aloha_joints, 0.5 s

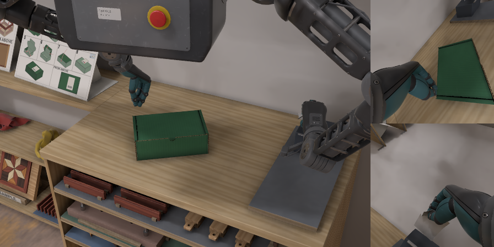R joints -42 57 -27 99 61 65 -21, 301 -363 178, 84 10 -53, 53 6 85, 0, tips 15 43 123, 21 52 125, 4 53 124, -12 50 121. L joints 43 61 -95 122 23 -47 48, 317 177 136, -18 12 -98, -79 57 21, 0, tips 15 -43 124, 21 -53 125, 4 -51 125, -13 -51 122. Torso joints 716. Base. Camera -904 -357 897, 81 24 -54, 28 -96 -2
[0.742, 1.063, -1.653, 2.122, 0.408, -0.824, 0.832, 0.00, 0.015, -0.043, 0.124, 0.021, -0.053, 0.125, 0.004, -0.051, 0.125, -0.013, -0.051, 0.122, -0.740, 0.996, -0.473, 1.735, 1.073, 1.132, -0.363, 0.00, 0.015, 0.043, 0.123, 0.021, 0.052, 0.125, 0.004, 0.053, 0.124, -0.012, 0.050, 0.121, 0.716, 0.000, 0.000, 0.000]

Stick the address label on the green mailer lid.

[0.742, 1.063, -1.653, 2.122, 0.408, -0.825, 0.832, 0.00, 0.016, -0.046, 0.123, 0.021, -0.050, 0.124, 0.004, -0.051, 0.125, -0.013, -0.051, 0.122, -0.561, 0.872, -0.601, 1.816, 0.977, 0.931, -0.488, 0.00, 0.017, 0.053, 0.119, 0.020, 0.045, 0.122, 0.004, 0.051, 0.123, -0.012, 0.050, 0.121, 0.717, 0.000, 0.000, 0.000]
